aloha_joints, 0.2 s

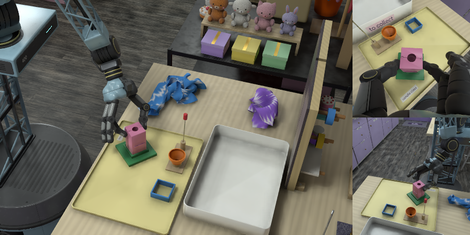R joints 38 36 33 135 57 -46 56, 633 -203 886, 47 -47 -74, -70 -71 1, 48, tips 0 -37 176, 30 95 177, 0 34 178, -30 96 176. Torso joints 482. Base. Camera 1040 -1297 2029, -17 71 -69, 97 25 2
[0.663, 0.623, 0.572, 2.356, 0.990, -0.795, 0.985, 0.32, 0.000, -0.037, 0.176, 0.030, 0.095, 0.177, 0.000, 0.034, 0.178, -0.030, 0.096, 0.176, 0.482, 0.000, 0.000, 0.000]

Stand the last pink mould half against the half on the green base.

[0.662, 0.624, 0.572, 2.356, 0.989, -0.797, 0.987, 0.06, 0.000, -0.022, 0.172, 0.030, 0.095, 0.177, 0.000, 0.011, 0.172, -0.030, 0.096, 0.176, 0.482, 0.000, 0.000, 0.000]
